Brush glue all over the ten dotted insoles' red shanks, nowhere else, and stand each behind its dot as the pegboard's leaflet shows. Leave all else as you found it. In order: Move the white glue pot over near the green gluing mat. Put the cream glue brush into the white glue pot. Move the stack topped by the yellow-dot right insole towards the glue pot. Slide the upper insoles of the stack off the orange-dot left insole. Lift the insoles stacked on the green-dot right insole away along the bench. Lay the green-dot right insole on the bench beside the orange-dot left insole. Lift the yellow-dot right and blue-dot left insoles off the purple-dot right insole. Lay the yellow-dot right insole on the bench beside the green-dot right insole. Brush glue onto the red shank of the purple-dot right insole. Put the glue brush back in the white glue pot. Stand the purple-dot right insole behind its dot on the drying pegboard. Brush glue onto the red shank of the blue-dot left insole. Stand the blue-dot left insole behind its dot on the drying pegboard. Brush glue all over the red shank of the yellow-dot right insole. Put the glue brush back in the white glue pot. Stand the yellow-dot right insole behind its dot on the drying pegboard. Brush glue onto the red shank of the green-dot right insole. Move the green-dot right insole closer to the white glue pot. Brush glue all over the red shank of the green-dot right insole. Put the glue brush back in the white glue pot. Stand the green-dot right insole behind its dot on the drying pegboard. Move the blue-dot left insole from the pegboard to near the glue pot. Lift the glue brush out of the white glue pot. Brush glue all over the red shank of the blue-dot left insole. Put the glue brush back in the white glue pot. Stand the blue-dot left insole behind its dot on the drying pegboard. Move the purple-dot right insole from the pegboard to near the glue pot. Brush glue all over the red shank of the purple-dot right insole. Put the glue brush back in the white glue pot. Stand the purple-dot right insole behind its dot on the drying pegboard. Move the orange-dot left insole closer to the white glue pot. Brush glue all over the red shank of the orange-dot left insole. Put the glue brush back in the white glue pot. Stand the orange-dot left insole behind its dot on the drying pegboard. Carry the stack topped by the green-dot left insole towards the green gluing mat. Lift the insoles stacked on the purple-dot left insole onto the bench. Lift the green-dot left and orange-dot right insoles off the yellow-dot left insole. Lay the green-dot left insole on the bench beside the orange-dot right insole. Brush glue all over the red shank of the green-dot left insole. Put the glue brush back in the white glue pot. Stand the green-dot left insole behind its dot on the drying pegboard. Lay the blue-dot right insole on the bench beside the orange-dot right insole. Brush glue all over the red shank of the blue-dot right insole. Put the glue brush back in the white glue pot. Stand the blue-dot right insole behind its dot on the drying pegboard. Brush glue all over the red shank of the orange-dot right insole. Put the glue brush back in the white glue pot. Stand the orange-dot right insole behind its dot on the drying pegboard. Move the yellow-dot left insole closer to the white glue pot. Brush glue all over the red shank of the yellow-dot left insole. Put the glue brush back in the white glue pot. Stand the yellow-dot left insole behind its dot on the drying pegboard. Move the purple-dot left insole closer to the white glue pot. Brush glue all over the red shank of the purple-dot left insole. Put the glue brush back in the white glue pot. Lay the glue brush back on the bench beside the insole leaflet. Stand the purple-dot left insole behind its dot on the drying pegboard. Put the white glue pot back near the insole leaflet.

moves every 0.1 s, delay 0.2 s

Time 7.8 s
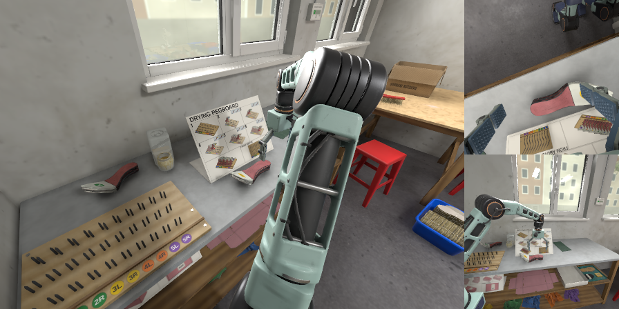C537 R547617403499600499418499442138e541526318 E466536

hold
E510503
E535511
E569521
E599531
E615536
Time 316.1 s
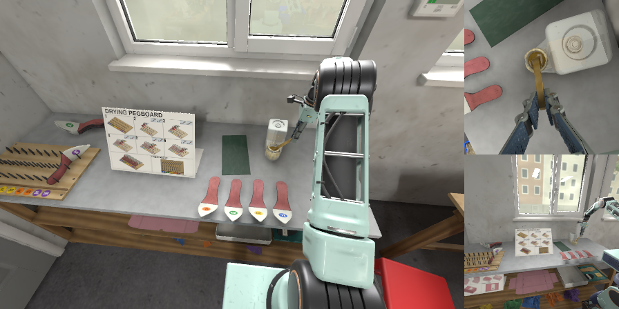C549 R574655407489599499521504598013e555551332 E506549

R490486502499498489500
R491483502499498489500
R492480501499499490500
R494477501499500490500
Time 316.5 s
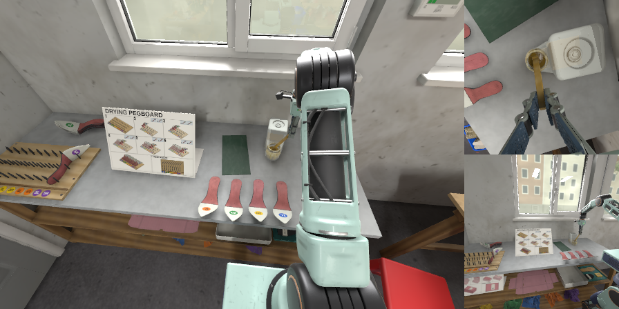C549 R571650408504600498519501598013e544547331 E506549

R496476501498500491500
R497481501498500494500
R498488501499500497500
R499494500500500498500
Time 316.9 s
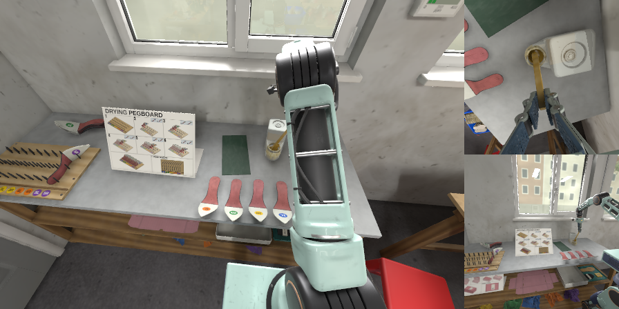C549 R567639409521598496518500598013e536544329 E506549

R499496500
R498497500
R499497501499500499500
R499497501
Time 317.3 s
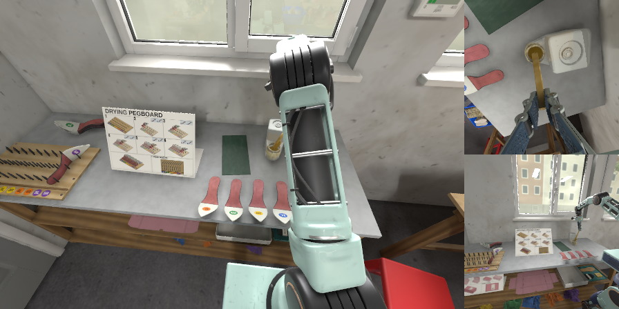C549 R567635409524597496518500598013e534544328 E506549

R499498500
R499498500500500499500
R499497500
R498497500500500499500
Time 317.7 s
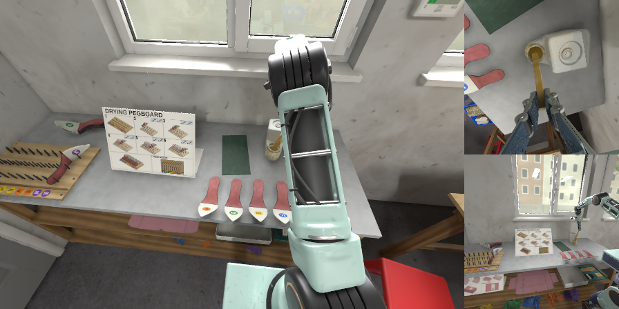C549 R566634409525597495518500598013e533544329 E506549

R499497500
R499498500
R498498501500500499500
R498497500
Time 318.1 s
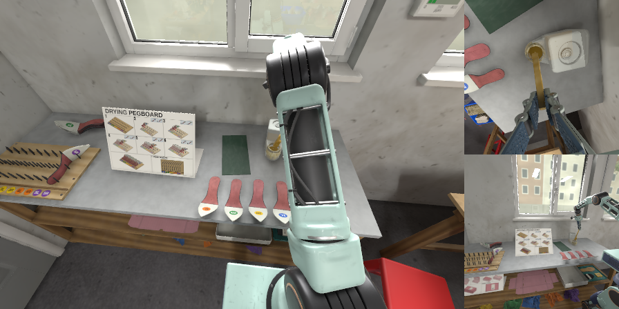C549 R565633409527596495518500598013e532544328 E506549

R498497500499500499500
R499497500
R499497501500500499500
R499497500
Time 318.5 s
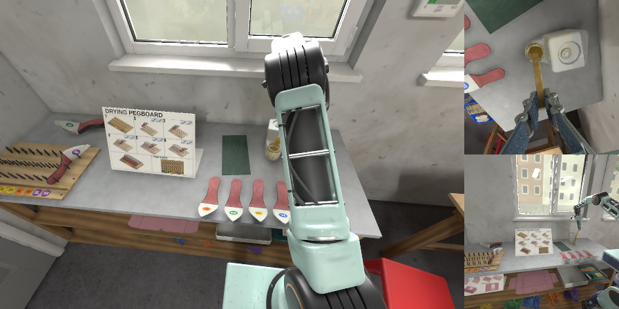C549 R565632409528596495518500598013e532544328 E506549

R499497500500500499500
R499497500
R498497500500500499500
R499497500
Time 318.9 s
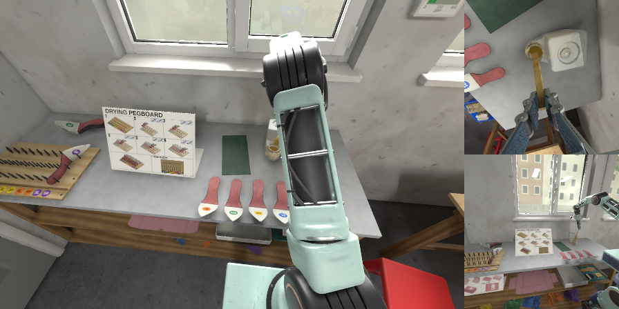C549 R564630409529596495518500598013e531544328 E506549

R499497500500500499500
R499495501
R500494499
R505496490500500506500
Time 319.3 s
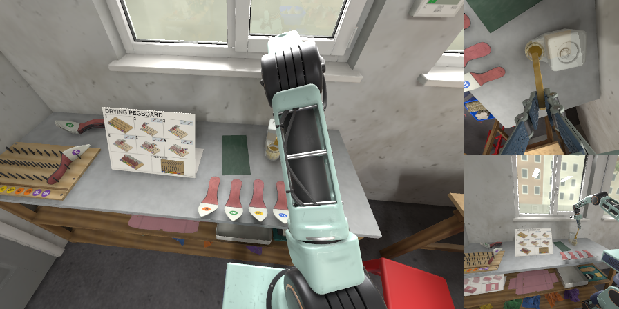C549 R564629409530595495518500598013e530544328 E506549

R510500481501499512500
R515506474502499516500
R515513471502499518500
R515518470502499519500
